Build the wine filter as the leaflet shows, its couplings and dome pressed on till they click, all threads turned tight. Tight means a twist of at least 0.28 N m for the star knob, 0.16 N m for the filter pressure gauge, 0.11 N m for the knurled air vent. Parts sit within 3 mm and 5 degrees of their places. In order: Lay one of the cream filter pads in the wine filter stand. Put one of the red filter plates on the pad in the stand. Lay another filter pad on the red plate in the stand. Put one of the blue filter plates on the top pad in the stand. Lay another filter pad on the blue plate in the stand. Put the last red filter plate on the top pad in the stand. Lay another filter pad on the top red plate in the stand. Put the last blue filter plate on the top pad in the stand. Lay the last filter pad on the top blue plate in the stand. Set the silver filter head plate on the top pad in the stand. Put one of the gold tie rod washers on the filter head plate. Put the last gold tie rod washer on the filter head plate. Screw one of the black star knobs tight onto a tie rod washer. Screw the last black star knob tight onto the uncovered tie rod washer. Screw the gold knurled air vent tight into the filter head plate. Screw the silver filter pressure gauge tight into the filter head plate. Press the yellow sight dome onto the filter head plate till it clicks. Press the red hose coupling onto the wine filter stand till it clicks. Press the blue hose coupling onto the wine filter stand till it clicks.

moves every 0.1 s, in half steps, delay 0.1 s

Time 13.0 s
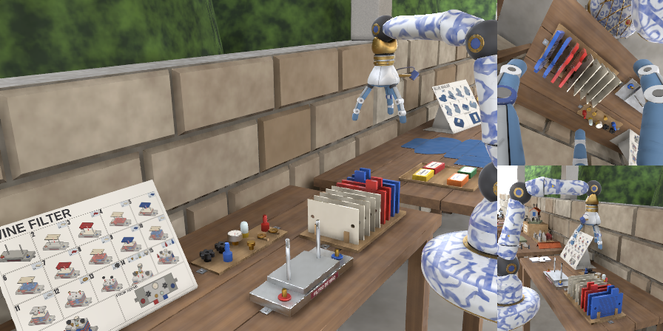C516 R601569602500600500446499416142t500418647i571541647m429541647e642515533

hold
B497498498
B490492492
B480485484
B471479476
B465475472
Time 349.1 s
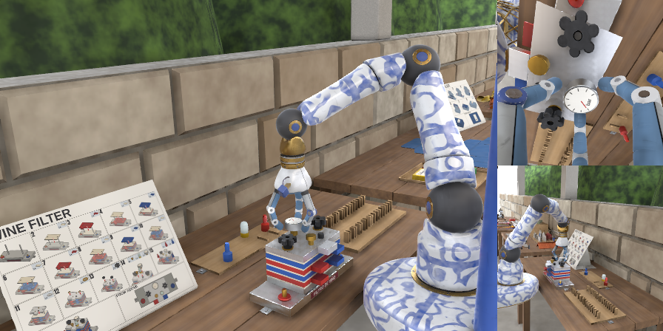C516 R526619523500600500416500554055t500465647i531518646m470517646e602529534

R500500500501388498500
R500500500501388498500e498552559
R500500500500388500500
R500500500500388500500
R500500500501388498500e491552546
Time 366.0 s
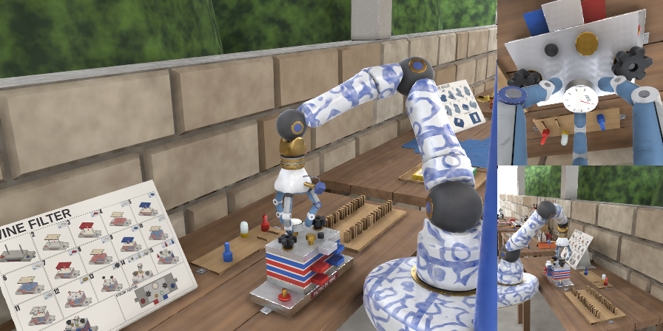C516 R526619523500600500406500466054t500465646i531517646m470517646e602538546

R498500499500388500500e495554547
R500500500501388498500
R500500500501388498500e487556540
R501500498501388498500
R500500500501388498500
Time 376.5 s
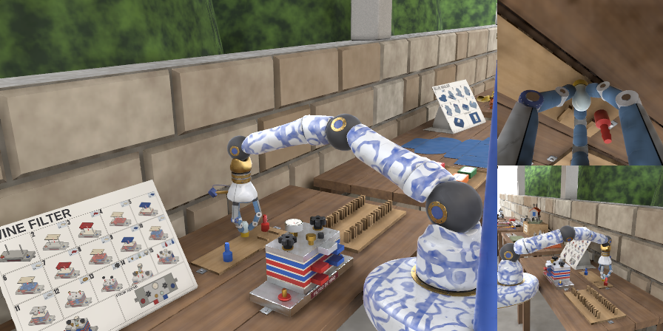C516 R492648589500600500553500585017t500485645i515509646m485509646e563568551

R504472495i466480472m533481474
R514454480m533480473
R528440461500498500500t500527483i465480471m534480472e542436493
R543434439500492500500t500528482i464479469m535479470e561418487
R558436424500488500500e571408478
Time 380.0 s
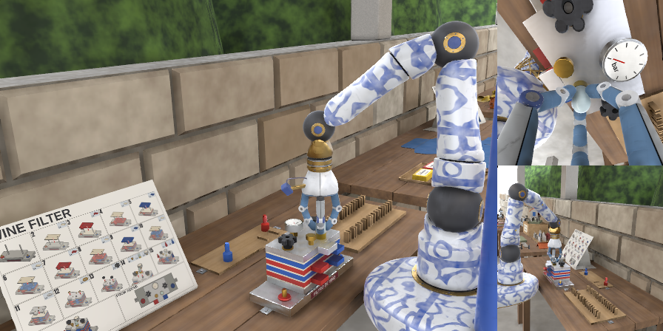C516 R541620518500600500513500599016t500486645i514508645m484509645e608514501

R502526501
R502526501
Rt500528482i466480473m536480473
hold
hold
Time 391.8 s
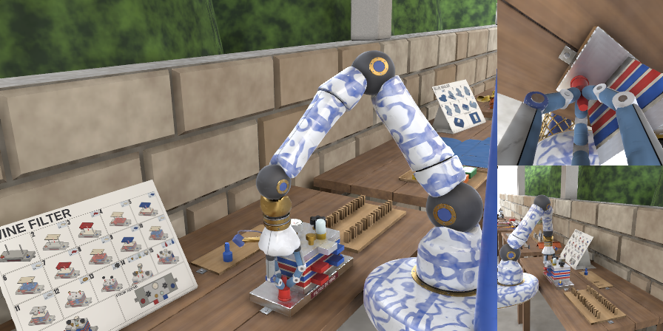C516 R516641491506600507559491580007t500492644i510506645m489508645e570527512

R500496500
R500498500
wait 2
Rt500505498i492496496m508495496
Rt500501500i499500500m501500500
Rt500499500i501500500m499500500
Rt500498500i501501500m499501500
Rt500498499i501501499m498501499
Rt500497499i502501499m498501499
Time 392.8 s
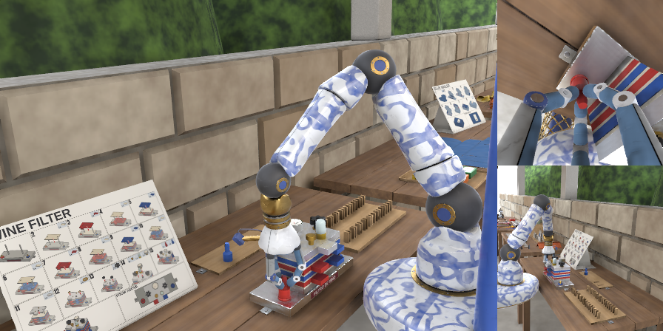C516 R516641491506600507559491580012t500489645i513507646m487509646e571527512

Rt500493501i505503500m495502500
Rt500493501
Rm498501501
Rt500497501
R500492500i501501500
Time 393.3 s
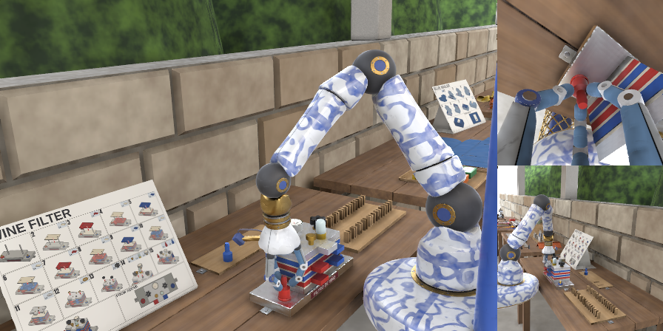C516 R516641491506600507559491580023t500481646i517509646m482511647e571527512

R500480500m500499500e512494502
R496462499t500499500e520488499
R490442498e526484493
R473434509500498500500e519490496
R448438529500492500500e498504512
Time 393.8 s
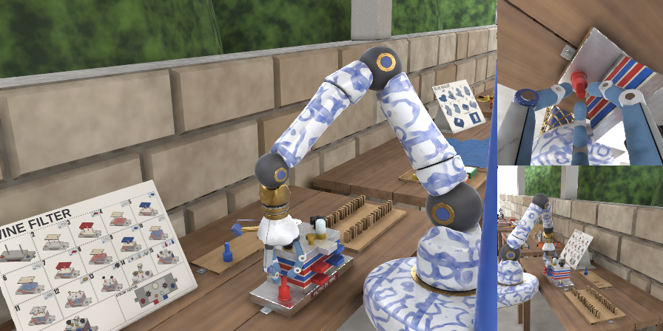C516 R514630491505600507558491581025t500479646i518510646m482510647e575524511

R428450553498474499500e479522533
R421466577498448499500e472536551
R425482593497426501500e474544563
R434494603497414501500e478548569
R444506611499410502500e483552571
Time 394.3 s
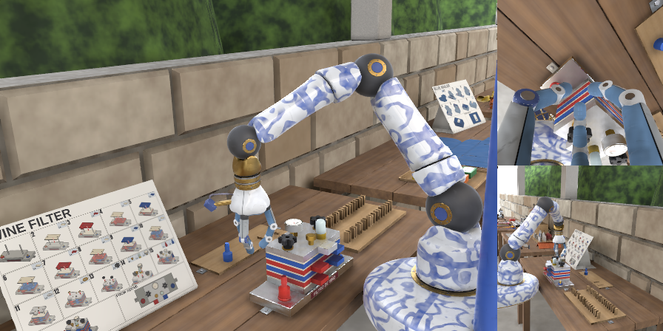C516 R495622510502600506514494599025t500479646i518510646m482510647e570533524

R453516617501408503500e490556571
R460522615503408503500e493558568
R464530615504408501500e494562564
R466538609504416501500e491564557
R471548598504432501500e488564547
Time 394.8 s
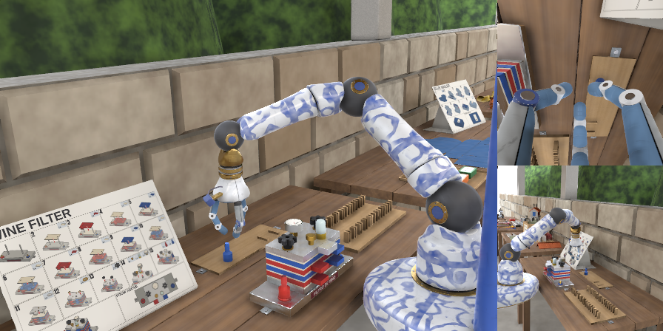C516 R485627537496600505444494583025t500479646i518510646m482510647e567549541

R476548572504454501500e488552532
R484542541504476501500e489536517
R490528515
hold
hold
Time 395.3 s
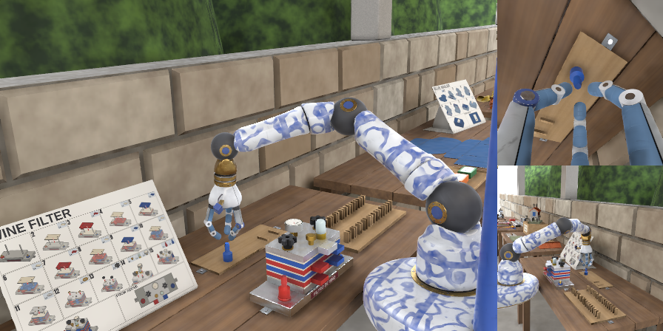C516 R480637550494600505423492564025t500479646i518510646m482510647e564558546

hold
R503510499
R505524498
R505534498499498502500
R503536499
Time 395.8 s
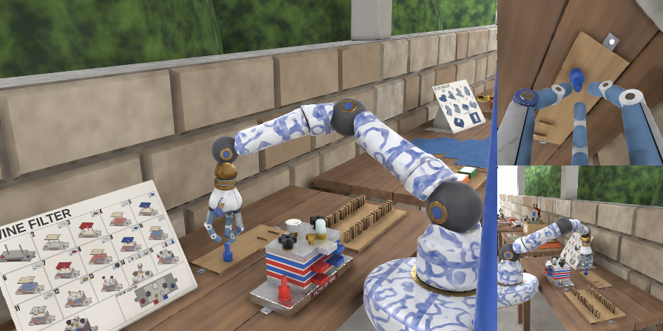C516 R481640550494600506423491564025t500479646i518510646m482510647e565558547

R500528500
R500518500
R500508500
hold
R500500500
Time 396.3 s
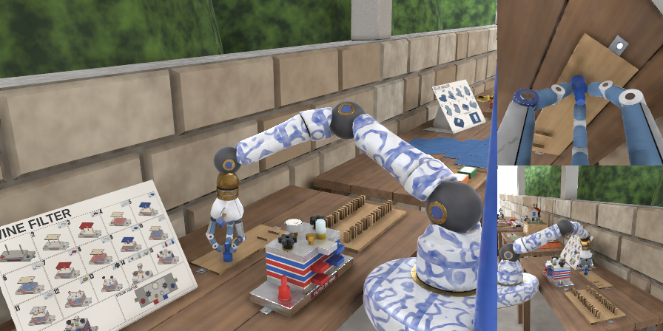C516 R481645550493600505423491563025t500479646i518510646m482510647e564560547

hold
Rt500502500i498499500m503499500
Rt500505500i496498500m505498500
Rm505498500
Rt500505500i496498500m505497500
Rt500505500i496498500m505497500
Rt500505500i496498500m505497500
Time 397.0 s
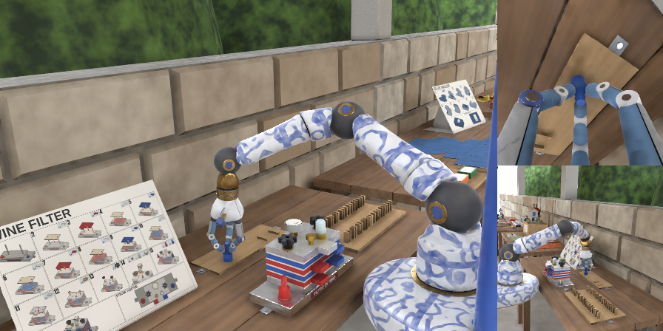C516 R481645550493600505423491563013t500486646i513508646m488507647e564560547

Rt500505500i496498500
Rt500502499i497498499m504497498
Rt500506497i491495495m510494494
Rt500511493i486491490m516490489
R500498500t500513493i484491490m517490489
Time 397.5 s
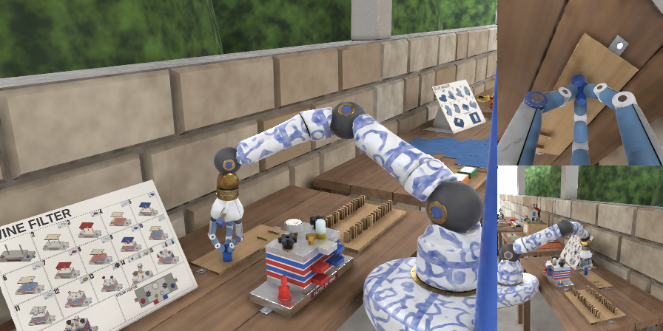C516 R481645550493600505423491563008t500488647i511506646m490506647e564560547

R503484499
R510466495t500508496i490495494m511494493
R537446493501490498500e539466504
R568434492501476498500
R596430496499448497500i489494494m512493493
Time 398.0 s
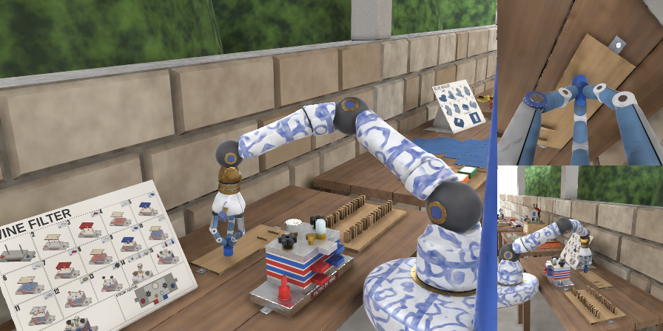C516 R486637549493600505420491559008t500488646i511506646m491506646e572553548

R611434500498422495500t500510495i488493493m514492492e613456518
R619438508498406493500t500511494i486492492m515491491e622472524
R622442511500400496500t500512494i485491491m516490490e625486521
R626448508499398497500e628496518
R628458502499400497500e629510516
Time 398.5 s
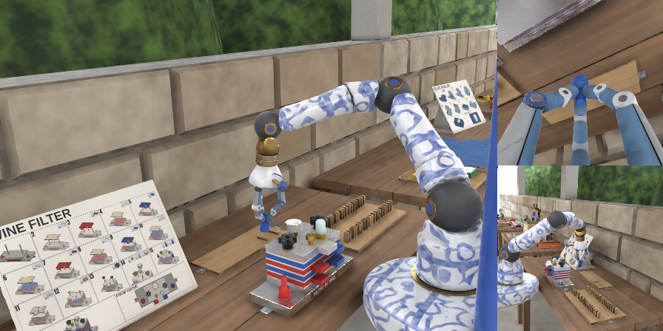C516 R515621550492600500401492491007t500489646i511506646m491505646e604546552

R628474490499404497500e626522512
R630492475498414499500e624534505
R621518459496442499500e614532495
R606540449498472499500e598524486
R577560451499490497500e566520489
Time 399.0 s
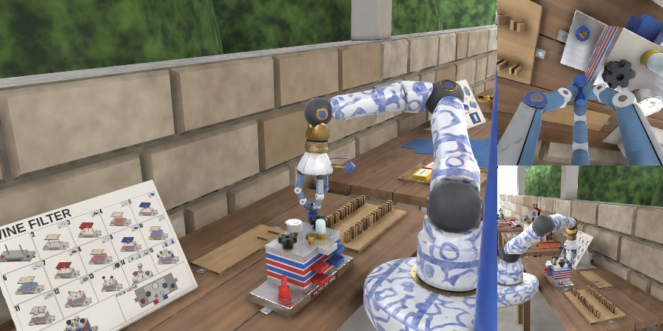C516 R546619544493600495429491430007t500489646i511506646m491505646e634552552

R547568462
R519562478
R505546491
R501524498
R500508500
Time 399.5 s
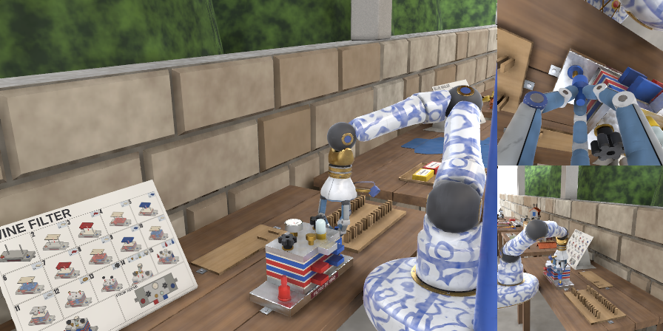C516 R555633538494600494430492429007t500489646i511506646m491505646e638555553

Rt500508496i491495495m511494494
hold
hold
R502502507i490494495
R503506514
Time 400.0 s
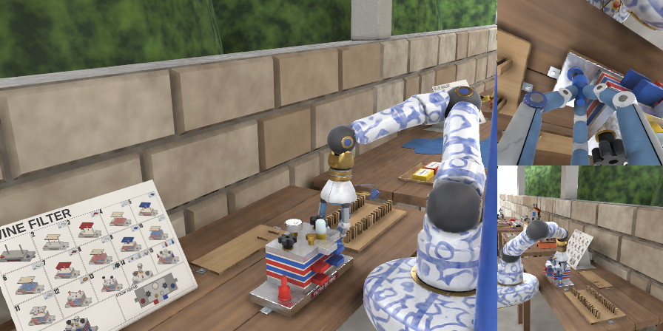C516 R555634538494600494430492429008t500488646i511506646m491506646e638555553

R504504512
hold
hold
hold
R501502498
R499506497
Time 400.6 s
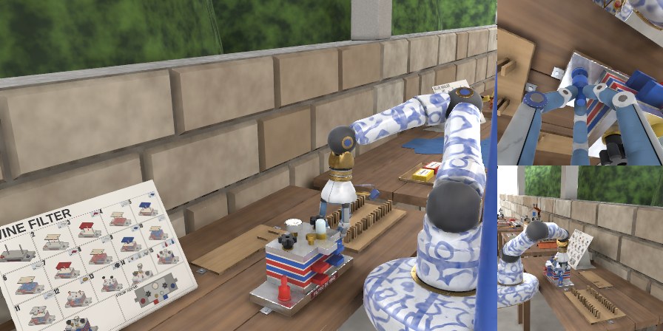C516 R556635539494600494430492429008t500488646i511506646m491506647e639556553

R498512499
R500518500
R500522500
R500522500
R500524500t500509495i488493493m512492492
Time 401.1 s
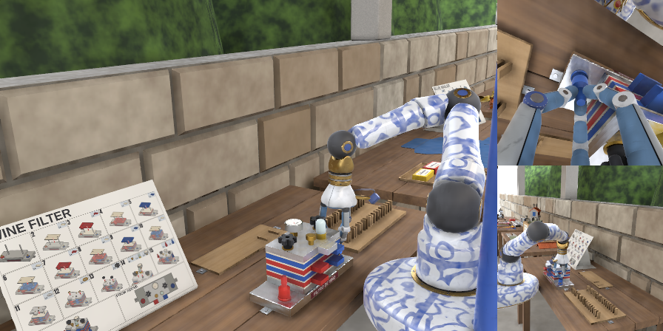C516 R555638539494600494431492429008t500489646i511506646m491506646e638557554

R500524500t500510494i487492492m514491491
R502526501t500511494i486491491m515490490e498516510
R502526501i485491491m516490490
R502524501
R500526500
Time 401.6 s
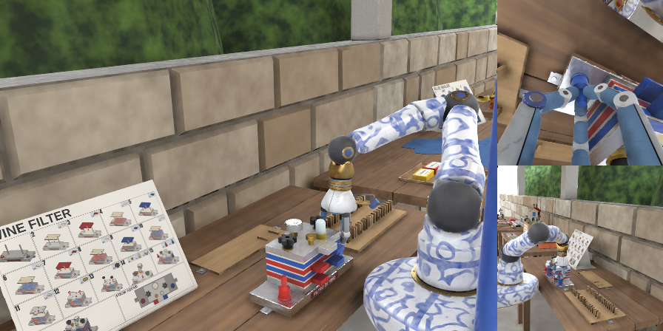C516 R555641539494600494430491429007t500490644i511507645m491506645e637558555

hold
hold
hold
R502514501
R502506501
R502500501
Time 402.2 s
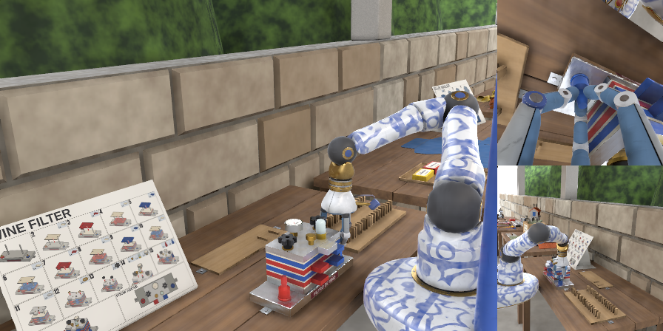C516 R555641539494600494430491429007t500490645i511507645m491506646e637558555

R500498500
R500498500
hold
Rt500507497i489494495m511493494
hold
Rt500505498i492495496m509495495
R502500501t500502499i497498498m503498498
Rt500500499i500500499m500500499
Rt500499500i501500500m499500500
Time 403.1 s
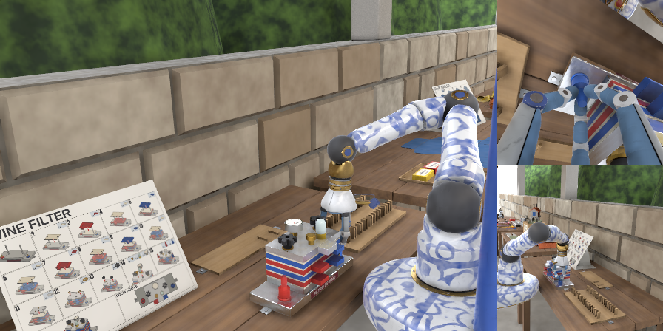C516 R556641539494600494430492429011t500488645i513508646m489507647e637558555

Rt500498500i501500500m499500500
Rt500497500i502501500m498501500
Rt500494500i505502499m494503499
Rt500494501i505502500m493503500
Rt500495501i503501500m495502500
Ri501501501
